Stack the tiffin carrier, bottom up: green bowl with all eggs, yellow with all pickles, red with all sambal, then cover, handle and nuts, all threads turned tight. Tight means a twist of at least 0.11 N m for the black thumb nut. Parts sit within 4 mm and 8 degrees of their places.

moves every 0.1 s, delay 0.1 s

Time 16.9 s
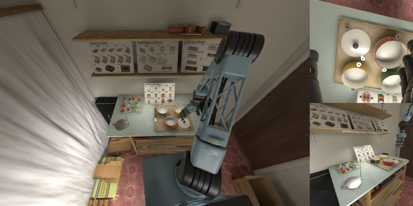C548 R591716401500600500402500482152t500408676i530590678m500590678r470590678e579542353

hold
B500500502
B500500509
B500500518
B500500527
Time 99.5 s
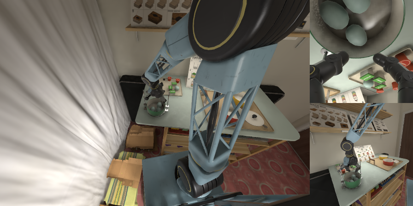C548 R513651398521594527438492578044t500465676i530624658m500532678r470623658e535510301

R506472522502516514500
R509473524501516514500
R513472528501515513500
R517473533500515513500
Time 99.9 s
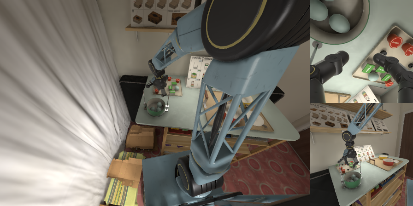C548 R515639407509596525461480590045t500465676i530625657m500532678r470625657e540509298

R524475539500516513500
R530479543499516513500
R535488544499516513500
R538497542498516513500
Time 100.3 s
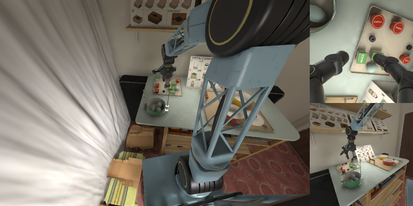C548 R525630423497597524486476596045t500465676i530625657m500533678r470625657e543510303

R539507538498516513500
R538514535498515513500
R537519530497516513500
R536524527497516513500
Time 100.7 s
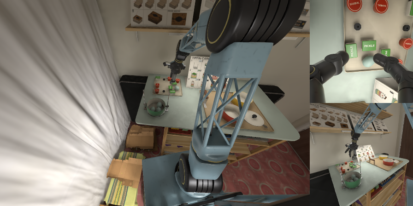C548 R543634440483596522516481597045t500465676i530625657m500533678r470625657e551516321

R535529525496516513500e527519535
R533534522496515513500
R529538519496513511500
R523539514497511509500
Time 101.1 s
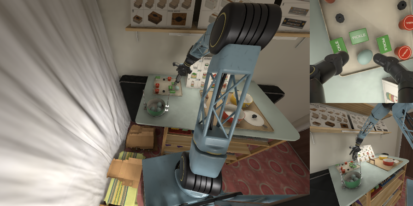C548 R554645449472594520536491593045t500465676i530625657m500533678r470625657e559523333

R513531508498507506500
R507521503
R501509501500501500500
hold
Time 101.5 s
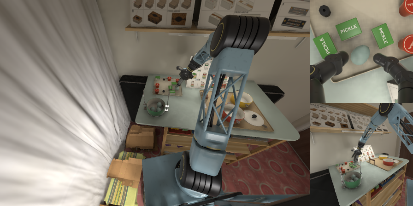C548 R560657452467592520544497590045t500465676i530625657m500533678r470625657e566530342

R500500500
hold
R500501499t500498500m500502500
R500505500m500503500
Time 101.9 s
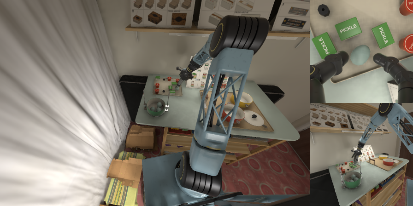C548 R560657452467592520545496589045t500465676i530625657m500533678r470625657e566530342

R500511500501500500500t500498500
R501516500
R501517499
R500516499
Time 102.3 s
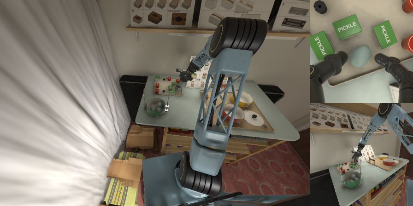C548 R560662452467592521545496589049t500463676i530625657m500535678r470625657e567531344

R499514500
R500508500
hold
hold
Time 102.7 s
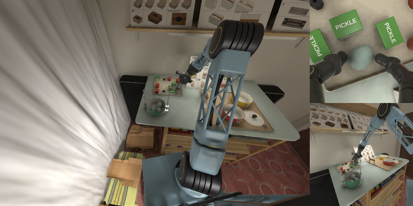C548 R560667452467592521545496589049t500463676i530625657m500535678r470625657e568533346

hold
Rt500501500m500498500
Rt500505500m500495500
Rt500508500m500491500
Rt500511500m500489500
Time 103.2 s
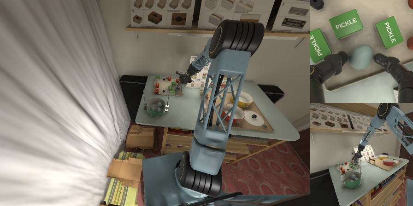C548 R560667452467592521545496589042t500466676i530625657m500531678r470625657e568533346

Rt500512500m500488500
Rt500501499m500496498r500499501
Rt500503498i500497503m500491496r500495504
Rt500505497i500492507m500486494r500493506
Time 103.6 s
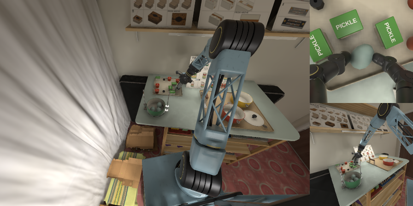C548 R560666452467592521545496589038t500469677i530625657m500530679r470624657e568533346

Ri500491508m500488496r500493506
Rt500509498i500491507m500488497r500492506
Ri500491506r500492506
Ri500493505r500492506
